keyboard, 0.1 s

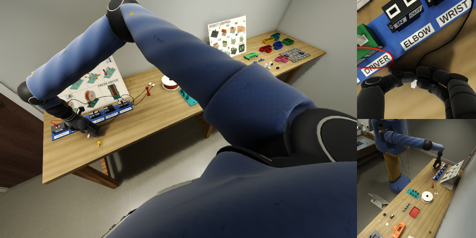R -520 702 392, 1 100 8, 99 0 -13, 1, tips 0 -14 159, 15 8 159, -15 11 161. Base. Camera 1559, 0 82 57, 100 0 0

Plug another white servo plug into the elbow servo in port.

> f1 k2 x1
